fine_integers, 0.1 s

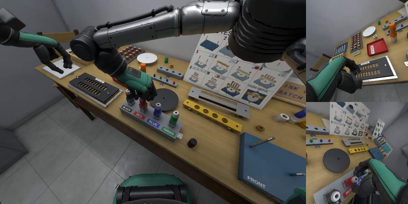R 431 28 134, -1 0 -100, -3 -100 0, 29, tips 12 24 124, 24 68 125, 6 68 126, -9 41 58, -21 40 53. L 523 330 202, -1 0 -100, -98 21 1, 20, tips 16 -31 123, 24 -67 125, 6 -66 124, -10 -40 65, -21 -39 59. Base. Camera 168 -2 427, 63 -2 -78, -3 -100 1
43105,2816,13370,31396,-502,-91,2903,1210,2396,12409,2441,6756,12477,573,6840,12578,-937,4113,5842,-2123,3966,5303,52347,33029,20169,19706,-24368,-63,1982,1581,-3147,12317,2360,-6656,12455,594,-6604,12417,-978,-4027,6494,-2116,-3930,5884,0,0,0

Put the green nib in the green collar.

42783,1397,15838,31388,407,-91,4625,1374,1614,12405,2438,7681,12474,573,7724,12478,-937,4014,6227,-2146,3870,5775,54249,28171,20034,19682,-24455,19,967,1589,-3281,12254,2346,-6404,12378,593,-6303,12332,-983,-4034,6478,-2090,-3921,5880,-5,-1,1
